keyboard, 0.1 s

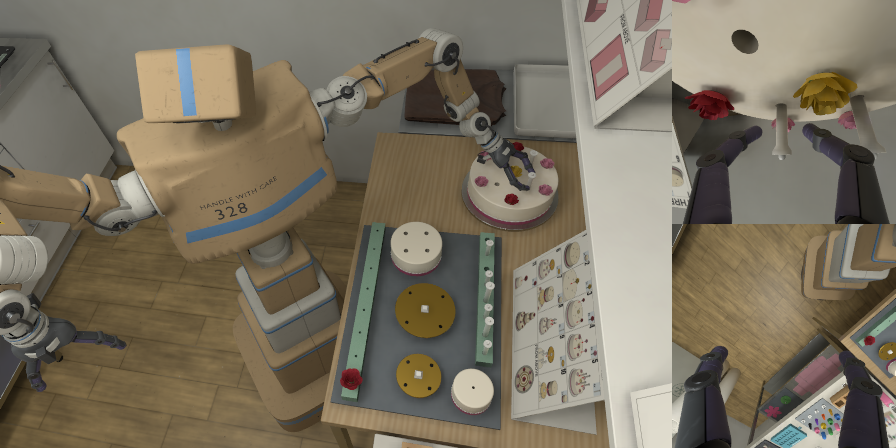R -555 835 328, 0 100 0, 88 0 48, 126, tips 0 -74 146, 0 74 147. L 438 1191 980, 67 66 -34, 44 2 90, 47, tips 0 30 146, 0 -33 147. Base. Camera 1322, -9 81 58, 99 11 0

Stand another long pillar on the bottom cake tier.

L> r10 x3
